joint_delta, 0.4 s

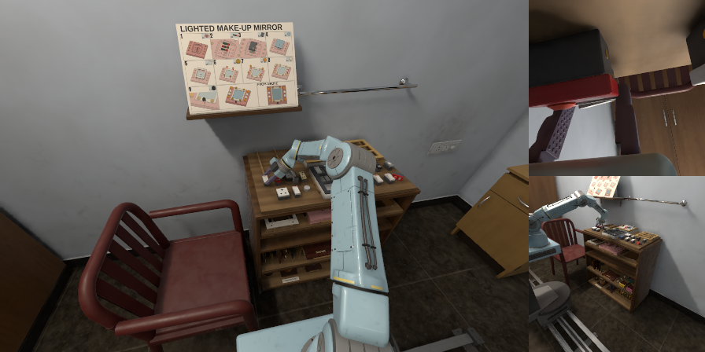R joints 23 62 30 68 -2 73 -128, 700 25 830, -1 68 -74, -100 -2 0, 44. Torso joints 439. Base. Head -11 40. Camera 23 169 1437, 76 -14 -64, -19 -98 0

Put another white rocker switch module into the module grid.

R498499497505500493504515 B500500500 E499500
